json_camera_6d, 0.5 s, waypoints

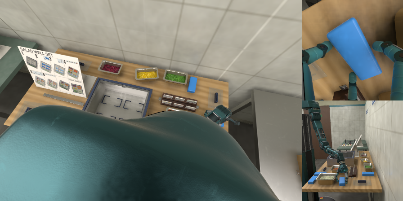R 420 131 876, 0 41 91, -92 36 -16, 90, tips 0 -54 153, 46 26 153, -46 26 153. Base. Camera 879, 0 -41 -91
{"arm": {"position": [0.420, 0.131, 0.876], "rotation": [0.398, 0.836, -0.377, -0.917, 0.365, -0.160], "gripper": 0.090, "thumb": [0.000, -0.054, 0.153], "index": [0.046, 0.026, 0.153], "middle": [-0.046, 0.026, 0.153]}, "base": [0.000, 0.000, 0.000]}

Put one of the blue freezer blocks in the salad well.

{"arm": {"position": [0.420, 0.131, 0.876], "rotation": [0.398, 0.836, -0.377, -0.917, 0.365, -0.159], "gripper": 0.064, "thumb": [0.000, -0.040, 0.151], "index": [0.031, 0.018, 0.151], "middle": [-0.031, 0.018, 0.151]}, "base": [0.000, 0.000, 0.000]}
